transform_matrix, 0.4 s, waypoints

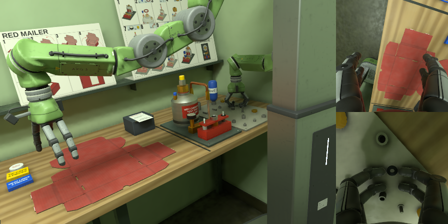R 455 -154 -3, 0 0 -100, -56 -83 0, 24, tips 19 -20 130, 18 20 130, -18 20 130, -18 -20 130. L 73 763 179, 0 0 -100, 92 40 0, 126, tips 18 74 147, 18 -74 147, -18 -74 147, -18 74 147. Base. Camera -633 701 458, 88 -35 -31, -41 -91 -12
right matrix: 0.828 -0.561 0.001 0.455 -0.561 -0.828 0.003 -0.154 -0.001 -0.003 -1.000 -0.003; gripper: 0.024; thumb: 0.019 -0.020 0.130; index: 0.018 0.020 0.130; middle: -0.018 0.020 0.130; ring: -0.018 -0.020 0.130
left matrix: -0.397 0.918 0.000 0.073 0.918 0.397 -0.002 0.763 -0.001 -0.001 -1.000 0.179; gripper: 0.126; thumb: 0.018 0.074 0.147; index: 0.018 -0.074 0.147; middle: -0.018 -0.074 0.147; ring: -0.018 0.074 0.147
base: 0.000 0.000 0.000

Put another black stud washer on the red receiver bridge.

right matrix: 0.827 -0.562 -0.001 0.455 -0.562 -0.827 0.003 -0.154 -0.003 -0.002 -1.000 -0.004; gripper: 0.014; thumb: 0.019 -0.015 0.130; index: 0.018 0.015 0.130; middle: -0.018 0.015 0.130; ring: -0.018 -0.013 0.130
left matrix: -0.396 0.918 0.000 0.073 0.918 0.396 -0.002 0.763 -0.002 0.000 -1.000 0.179
